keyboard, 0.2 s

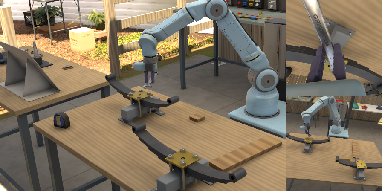R -8 680 1880, 0 100 -1, 97 0 -24, 18. Camera 824, -3 37 93, 100 7 0

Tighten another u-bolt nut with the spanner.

> a1 f10 w2 q3 x18
